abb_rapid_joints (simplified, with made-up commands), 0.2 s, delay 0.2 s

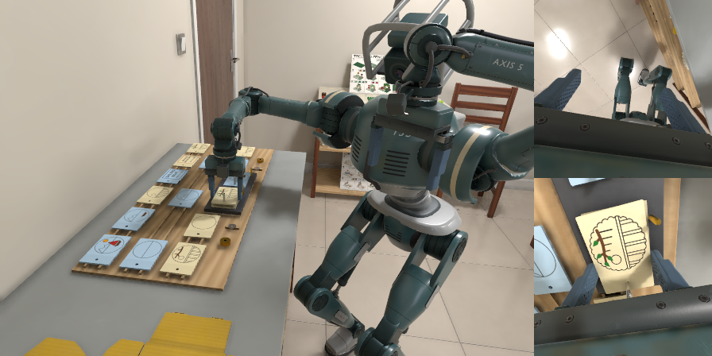R joints 98 65 -98 111 -87 88 -2, 423 -298 48, 1 0 -100, -74 67 0, 73. L joints -26 136 60 103 135 -100 51, 357 215 309, 0 0 -100, 0 -100 0, 110. Torso joints 251. Base. Camera 889 527 560, -54 -72 -43, -81 59 2
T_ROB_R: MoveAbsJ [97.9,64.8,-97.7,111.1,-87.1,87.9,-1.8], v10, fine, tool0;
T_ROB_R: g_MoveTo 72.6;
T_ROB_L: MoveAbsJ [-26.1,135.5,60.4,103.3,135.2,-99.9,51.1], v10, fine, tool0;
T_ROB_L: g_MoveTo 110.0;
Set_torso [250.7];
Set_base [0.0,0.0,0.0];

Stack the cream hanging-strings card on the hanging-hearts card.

T_ROB_R: MoveAbsJ [97.2,64.7,-98.0,111.2,-87.8,87.2,0.7], v20, fine, tool0;
T_ROB_R: g_MoveTo 63.1;
T_ROB_L: MoveAbsJ [-26.1,135.6,60.4,103.3,135.3,-99.9,51.0], v10, fine, tool0;
